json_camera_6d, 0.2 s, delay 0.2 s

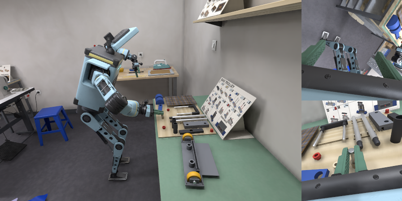R 84 92 1170, 99 15 8, 2 40 -91, 12. L -148 -306 1818, 26 95 -18, 26 -25 -93, 110. Base. Camera 1403, -7 -91 -40
{"right": {"position": [0.084, 0.092, 1.170], "rotation": [0.170, -0.903, -0.395, 0.016, 0.403, -0.915], "gripper": 0.012}, "left": {"position": [-0.148, -0.306, 1.818], "rotation": [0.928, -0.199, 0.315, 0.264, -0.246, -0.933], "gripper": 0.110}, "base": [0.000, 0.000, 0.000]}

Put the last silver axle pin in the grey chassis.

{"right": {"position": [0.087, 0.068, 1.151], "rotation": [0.175, -0.839, -0.516, -0.076, 0.511, -0.856], "gripper": 0.000}, "left": {"position": [-0.148, -0.306, 1.818], "rotation": [0.928, -0.199, 0.315, 0.264, -0.246, -0.933], "gripper": 0.110}, "base": [0.000, 0.000, 0.000]}
